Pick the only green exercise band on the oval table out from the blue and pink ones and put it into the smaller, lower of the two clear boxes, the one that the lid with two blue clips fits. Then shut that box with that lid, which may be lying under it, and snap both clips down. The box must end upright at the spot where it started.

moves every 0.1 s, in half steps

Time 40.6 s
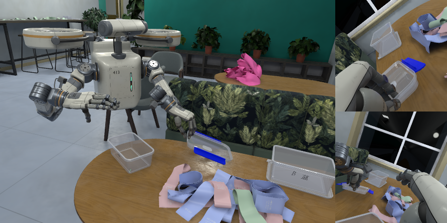C523 R448586449564574521576440475096t515470612i521622614m504623615r487624611l471620590e375605491 L526617469520596483408524532000t517460623i520447625m503449625r488453621l472451610e513613541

R596474521507510475500t500506503i500495502m500497501 L499444513479506528500
R597474524507510475500t500501500i500499500m500499500 L501444513479504528500
R595476523508508473500t500504503i500498501m500499501 L501450513481504529500
R597474524508508473500t500509505i500495502m500497501 L499452513481506529500
R595474523507508475500t500514507i500492503m500496501 L499456513479506528500e515492505
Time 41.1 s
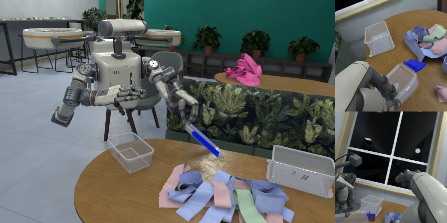C523 R475578456582554520557426465096t515475616i521618615m504620616r487624611l471619590e387613492 L525602472493593463406506534000t517460624i520447625m507450625r488453622l472451610e514612541

R598474522507508475500i500494503 L499458513479506528500e522490510
R598474522507510475500t500491495i500507497m500504499 L498462514481506529500t499465481i499522489e512496508
R589476522509510475500 L498464514481506529500
R554486516505506485500 L498468514479504528500
Rt500495497 L498470514479504528500e503506508
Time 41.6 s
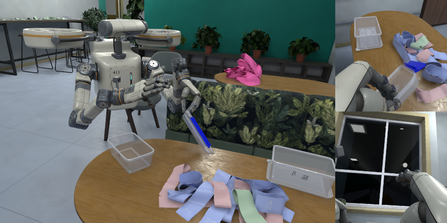C523 R498571462592534517538419456096t515473614i521621614m504622615r487624611l471619590e403617495 L523591475467578447409488540000t517459624i520447626m507450625r488453622l472451610e517612543

R501502498500500500500 L496472514480506526500e513504515
L498472514480506526500e514506517
L498474514481506529500e512506517
L496474514481506529500e511508518
L496472514479504528500e511510520
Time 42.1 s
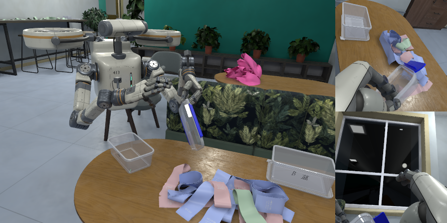C523 R498571461593534517538419456096t515471613i521622614m504622615r487624611l471619590e404617495 L521583479446555436416474548000t517459624i520447626m507450625r488453622l472451610e520613547

L496472514479504528500e508512521
L497474512479506528500e506512520
L496474514479506528500e504514521
L494474513481506529500e501514518
L492474512481506529500t498466481r500504498e491516511
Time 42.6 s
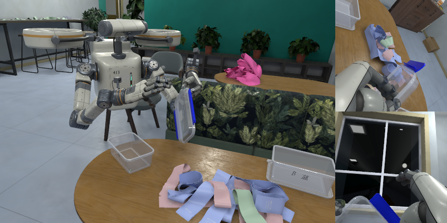C523 R498571461593534517538419456096t515471613i521622614m504622615r487624611l471619590e404617495 L519574482432525431428464558000t517459624i520447626m507450625r488453622l472451610e521617553

L495474511479506528500e481518503
L494474513479506528500
L494474513479506528500
L493474510480506526500e480518500
L496484505488504517500e491510505
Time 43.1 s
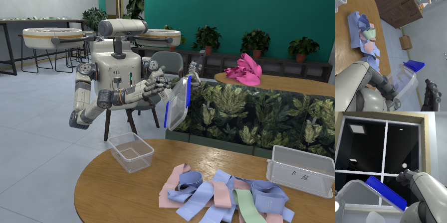C523 R498571461593534517538419456096t515471613i521622614m504622615r487624611l471619590e404617495 L518566486426493434441459570000t517460624i520447626m507450625r487454621l472451610e516622553

hold
L500500500499500502500
hold
R504500502
R522508505506496507500 Lt497466481i499523488m498511494r502504498
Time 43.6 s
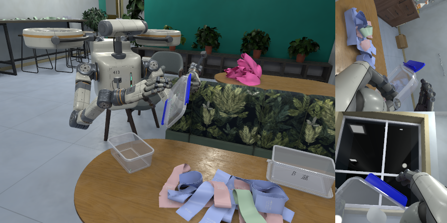C523 R499571461592534517538419456096t515471613i521622614m504622615r487624611l471619590e404617495 L517565486425490434443459571000t517460624i520447626m507450625r487454621l472451610e515622553

R540516509511492514500
R542516508508494510500
R534514507505498504500
R529514504e508494497
R525514503e499492493
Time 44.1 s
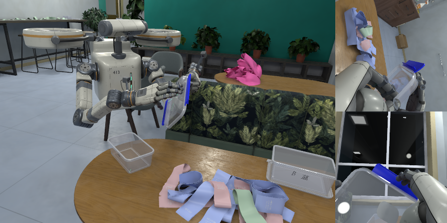C523 R508575464589539523546425453096t515471613i521622614m504622615r487624611l471619590e409614493 L517565486425490434443459571000t517460624i520447626m506450625r488454621l472451610e515622553

R515510500
hold
hold
Rt500503502i500495504m500494504r500493505l501495504
Rt500509506i500490507m500490507r500489507l501490508
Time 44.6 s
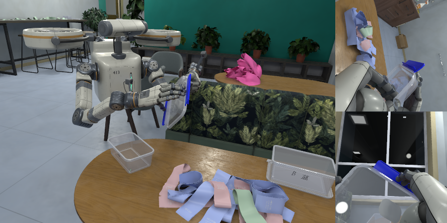C523 R510577464589539523545424453096t515473614i521620615m504620617r487620613l471617592e409614493 L517565486425490434443459571000t517460624i520447626m506450625r488454621l472451610e515622553

Rt500510506m500495504r500494504
Rt500508505i500495504m500495504r500495503l500497503
Rt500502502i500499500m500499500r500496503l500497503
Rt500503500i500495501m500496500
Rt500511503i500490503m500495500r500497501
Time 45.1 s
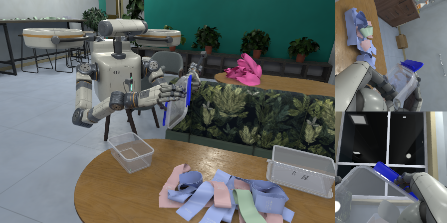C523 R510577464589539523545424453096t515477618i521614619m504614620r487613619l472609599e409614493 L517565486426490434443459571000t517460624i520447626m506450625r489454621l472451610e515622553

Rt500514504m500495501r500496501 Lt496466481m498510495r500502498
Rt500516505i500487505m500492503l500497502
Rt500517505m500491503r500498501l500496503 Lm499508496
Rt500517505 Lm502501500
Rr501497501
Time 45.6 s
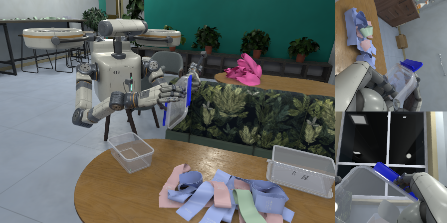C523 R510577464589539523545424453096t515479618i521613620m504614621r487613618l472604602e409614493 L517565486425490434443459571000t516460624i520447626m503450624r488454621l472451610e515622553

hold
Lm501505498
hold
Lt497471486i499519491r500502499
Lt497477489i500512495m500502499
Rt499515504r500496501 Lt494497499i502490502m499491503r502509491l503504497
Lt495528503i502467503m500464505r504515471l510513485
Lt497545501i503458501m500451503r503510454l511515467
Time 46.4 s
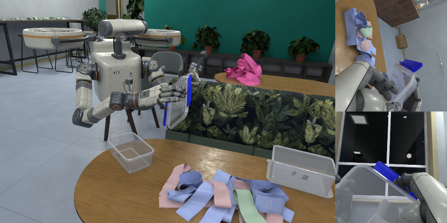C523 R510577464589539523546424453096t517479619i521613620m504614621r488613618l472604603e409614493 L517565486426490434443459571029t513472626i523427629m504430629r490463606l479460601e515622553

Lt498545498i501461497m503454498r501503456l504507457
Rt497515504m501492502r500498501 Lt503530496i500477496r499495475l499498466
Lt502514497i500488497r499496492l498494482
Ll499497495
Lr500500499
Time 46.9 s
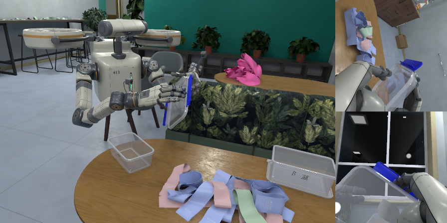C523 R510577464589539523545424453096t516479619i521613620m504614622r487613618l472604603e409614493 L517565486425490434443459571096t515512623i524395625m507394625r490462569l479461560e515622553

R500500500497500501500t497514504r501496501 L498500499502500501500t500495501i500505501m500506500r500498497
R494502495492496507500t497515504m500491502 L493506492513496506500t500489501i500512501m500512500
R488504488487490514500 L486514487524494511500t500486501m500512500
R484502486484488515500r500497501 L483516484527496514500t500488500m500512500
R484502486484490515500 L481516483528498515500t500489500i500507499m500512500e517482492
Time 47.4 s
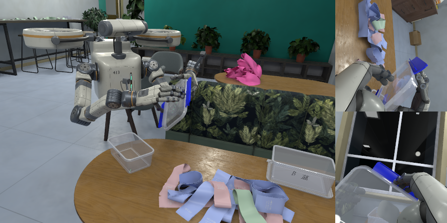C523 R508578462583550524555425464096t515479619i521613620m504614622r488613618l472604603e408610490 L514568483428495431446443561073t515496624i524408626m506409625r490460566l479461560e516620551

R486504487484490515500 L481514483528498515500t500488500i500509499m500512500e526478501
R487504490484488517500 L483514484527498514500t500487500i500510500m500512500e528476502
R487502490484490517500 L483514484527502514500t500490500i500511500m500506500e526474501
R486504487484490517500 L484514482528504517500t500497500i500505500m500505500e527472499
R486504487484490517500 L486512483525504518500t500498500i500505500m500504500e523472497
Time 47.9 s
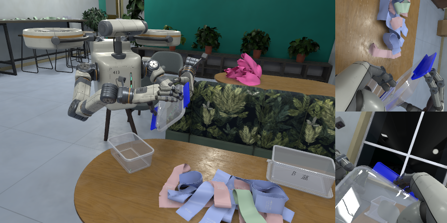C523 R503580458572566523570431482096t515479619i521613620m504614622r488613618l472604603e408601486 L510572478428502431456421544046t515483625i524422625m506422625r490460566l479461560e523613551

R488504488486490518500 L486512483525504518500t500498500l500500499e521472496
R487504490486488518500 L486512483526506516500t501484497i499508499m500508498r500500498l500500498e520470496
R487504490484488515500t499515504 L486512483523508517500t501494499i500504499m500503499r500500499l500500499e516472494
R487504490484490515500 L486512483523510517500t500502500i501500500m500499500r500500501e514472493
R487506490484490517500 L489512482523510517500i501497500r500500501l500500501e512472492
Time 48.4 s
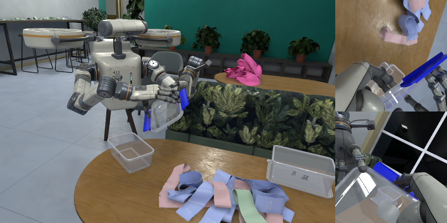C523 R499582455558579518581441499096t515479619i521613620m504614622r488613618l472604603e410592483 L505576473422505437473407526036t515477624i524426625m506427625r490460566l479461559e528606550

R487504490484490517500 L489512482522510519500i500498501e510472492
R489504491484490515500 L490510484519512517500e508476493
R494502493491494509500 L493506490511508509500e504484495
L499502497505502504500
R500500500
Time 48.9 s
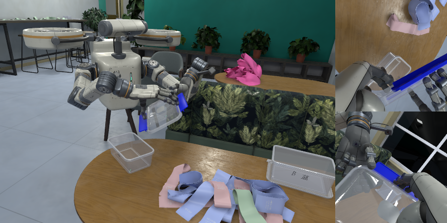C523 R497583453550585515585449508096t515479619i521613620m504614622r488613618l472604603e412586482 L504577470418503443485403516041t515481624i524425626m506425625r490460566l479461560e530600548

hold
L499500502t500495500i500505499m500504500
L497502503498502495500
L495506506497502492500t500499500i500501500m500501500
L498504505498502495500t501491498i500504499m500503499r500500499l500500499
Lt500501500i500499500m500500501r499500500l501500500
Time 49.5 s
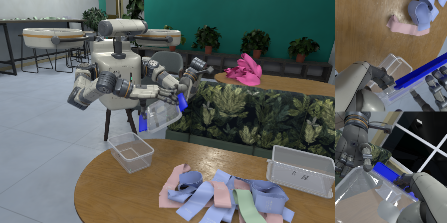C523 R497583453550585514585449508096t515479619i521613620m504614622r488613618l472604603e411586482 L503578471417506444481403518033t515477624i524429625m506428625r490460566l479461559e530601549

Lt501489498i499505499m500506499r500500499l500500499
Lt500500501i500502501m500503501r500500501l500500501
Lt500498501m500505500
Lt499500502i501503501m500504501
Lt500498501i500505500m500505500
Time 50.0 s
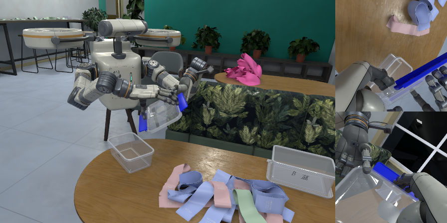C523 R497583453550585514585449508096t515479619i521613620m504614622r488613618l472604603e411586482 L503578471417506444481403518024t515472624i524433626m506434625r490460566l478461560e530601549

Rt500514504r500496501 Lt500496500i500506500m500505500
Lt500494500i500506500m500506500
Lt500494500i500506500m500505500
Lt500495500i500506500m500506500
Lt500494500i500506500m500506500
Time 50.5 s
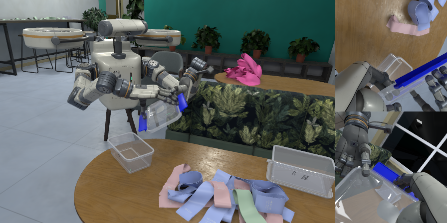C523 R497583453550585514585449508096t516479619i521613620m504613622r488613618l472604603e411586482 L503578471417506444481403518008t515465625i524442626m506442626r490460566l478461560e530601549

Lt500494500i500506500m500506500
Rt497514504r500497501 Lt500498499i500505499m500502499
Lt501484493i498508496m499508495r500500498l500500498
Lt504470485i496514493m498514491r500500497l501500497
Lt505463480i495518491m498518489
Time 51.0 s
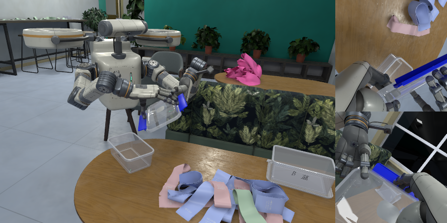C523 R497582453550585515585449508096t516479619i521613620m504613622r488612618l472604603e411586482 L503578471417506444481403518000t515460623i524446625m505445625r490460565l478461558e530601549

Lt505466482i496518491m499519489r500500497l501499497
Lr500500497
L500498500497500501500t504467482l501500498
Lr500500497l500500498
R500502500t496514503r501497501
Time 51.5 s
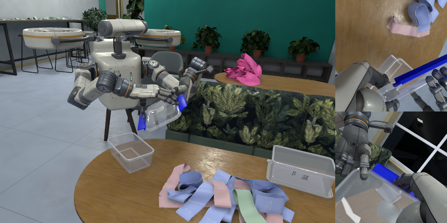C523 R497582453549586514586449508096t516479619i521613620m504613622r488613618l472604603e412585482 L503579471418507444479404518000t515459623i522446625m507445625r490460560l479460554e530601549

Lr500500497l500500498
hold
Lt505468482r500499498l500499498
hold
Rt498507503i500493503m500496501r500498501
Rt500499500i500499500m500499500r500499500 Lr499499499l500499499
Rt500498499i500502499m500502499r500502499l500502499
Rt499497498i500504497m500505497r500504497l500504497
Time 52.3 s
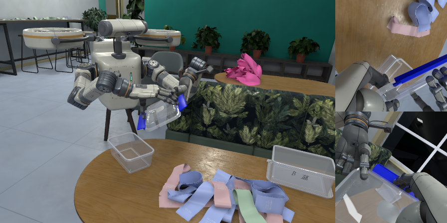C523 R497582453549586514586449508096t517477618i521614620m504614621r488613618l472604602e411585482 L503579471418507444479404518000t515459623i522446625m507445625r490459557l478459551e530601549

Rt501493495i500509493m500507494r500510493l500512490 Lr500499499
Rt500493494i500509493m500508493
Rt497494494i500505496m500505496
Rt494498496
R493490497t496500498
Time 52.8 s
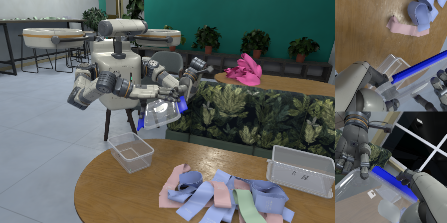C523 R497583453550586514586449508096t515468610i521623613m504623615r488623611l473613596e411586482 L503578471418506444480404518000t515459623i522446625m507446625r490458556l478459551e530601549

R479472493l499504497
R467456490t500502501
R466454489t501502502l499504497
R466454489t502502503l499504496
R466454489
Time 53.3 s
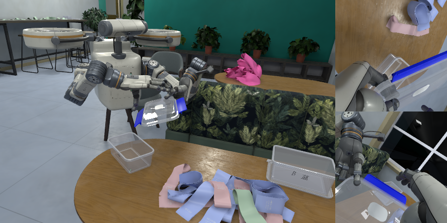C523 R489572450550585514585449508096t514470611i521622613m504623615r488623611l472617592e409580480 L503578471417506444481404518000t515458623i521446625m507447624r490458556l478459551e530601549

R473464492 Lt504469483i498519491r500499499
R488484497
hold
hold
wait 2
R500500500 L512506483503488503500
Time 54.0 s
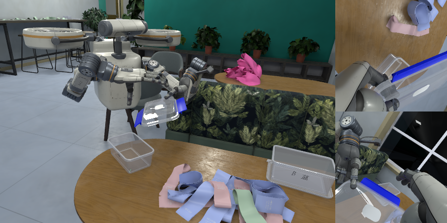C523 R486568449550585514585449508096t515471613i521622613m504623615r488623611l471619590e408576480 L503578471417506444481404518000t515458623i522446625m507447624r490457556l478459551e530601549

L526510468506476507500
L531514461507470508500
L530512463507470508500
L530512463506472507500
L528512462506472507500
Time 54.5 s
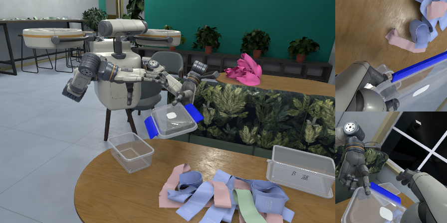C523 R486568449550585514585449508096t515471613i521622613m504623615r488623611l471619590e408576480 L512582461434505425484402508000t515458623i522446625m507447624r490457556l478459551e529601547

L528512462507470508500
L528512462508470506500
L528512462506472505500t503470484m498518489
L528514462506470507500
L531512461507470508500
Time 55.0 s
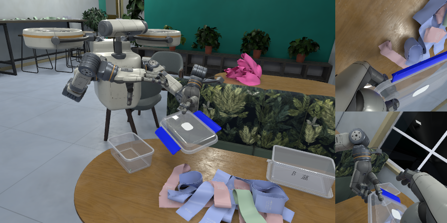C523 R486568449550585514585449508096t515471613i521622613m504623615r488623611l471619590e408576480 L520585450456507410490401497000t515458623i522446625m506447624r490457556l478459551e527599543

L529512460507472508500
L527512460506470507500
L528512462506470507500
L528512462507470508500
L527512460507472508500
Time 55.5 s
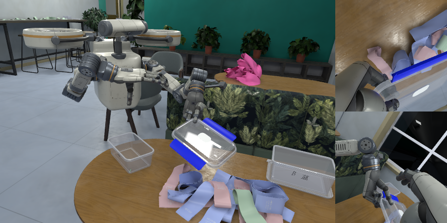C523 R486568449550585514585449508096t515471613i521622613m504623615r488623611l471619590e408576480 L529589439482511402500401489000t515458623i522446625m506447624r490457556l478459551e523594537

L527510460506472507500
L529512460506470505500
L527512464506472505500
L526512468506474507500
L526514472506476507500
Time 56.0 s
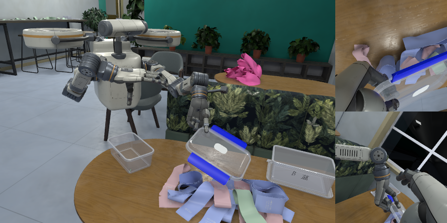C523 R486568449550585514585449508096t515471613i521622613m504623615r488623611l471619590e408576480 L538592428506517402510402484000t515458623i522446625m506447624r490457556l478459551e516584529

L521516477505480504500
L510510487504488502500
hold
L498500499
hold
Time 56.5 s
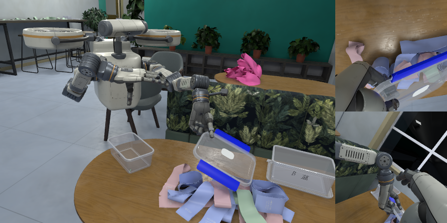C523 R486568449550585514585449508096t515471613i521622613m504623615r488623611l471619590e408576480 L541595425516520403514402483000t515458623i522446625m506447624r490457556l478459551e511576526

hold
L500498520501502498500
L503498541502500496500e497578507
L510502551504498495500e496570509
L505500557505498494500
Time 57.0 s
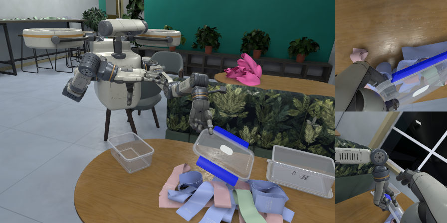C523 R486568449550585514585449508096t515471613i521622613m504623615r488623611l471619590e408576480 L541595432516521403512403481000t515458623i522446625m506447624r490457556l478459551e510588527

L505498572508500493500
L506498584509500491500
L506500588509500491500
L505500590509498491500
L506500588509500491500t503471485
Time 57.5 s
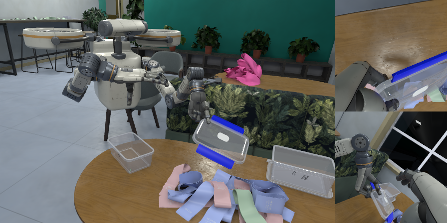C523 R486568449550585515585449508096t515471613i521622613m504623615r488623611l471619590e408576480 L543595455519526405504403474000t515458623i522446625m506447624r490457556l478459551e514604535

L505510577508500493500
L503530556507500494500
L499546530506500496500
L500558515504500495500
L500560509
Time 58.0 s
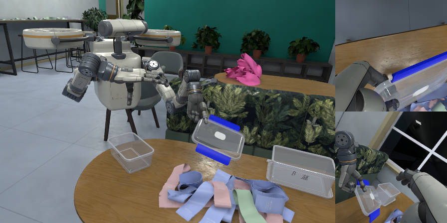C523 R486568449550585514585449508096t515471613i521622613m504623615r488623611l471619590e408576480 L544604468521530407499405469000t514459623i522446625m506447624r490457556l478459551e514615544

L500554509503500497500
L501538512
L504528515
L506522516
L506522516
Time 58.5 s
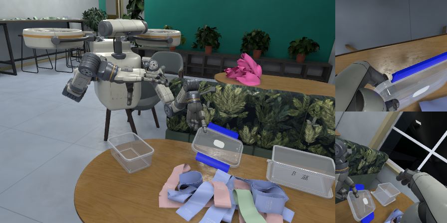C523 R486568449550585514585449508096t515471613i521622613m504623615r488623611l471619590e408576480 L545614471521531407498405468000t514459623i522446625m506447624r490457556l478459551e513622550

L505518513
L503508508
hold
hold
L501504503
